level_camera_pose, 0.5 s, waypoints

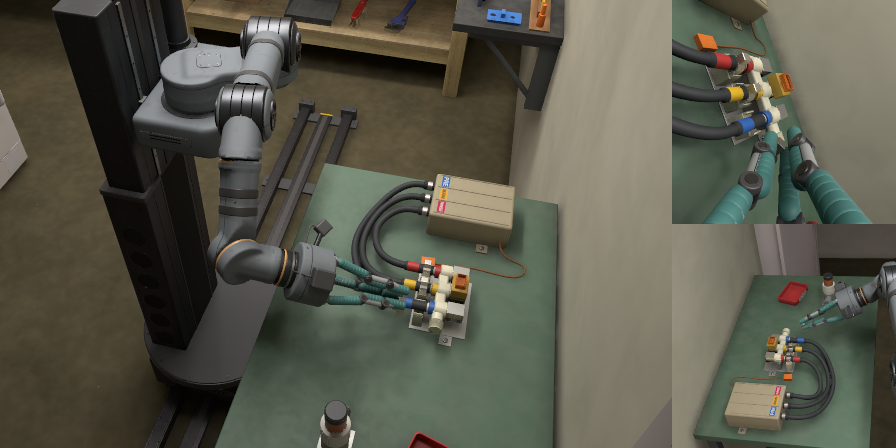R 126 933 699, 93 37 1, 35 -89 30, 14. Camera 1035, 1 73 68, 100 -2 0
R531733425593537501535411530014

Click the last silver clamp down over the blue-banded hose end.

R540732430597517483518402506007
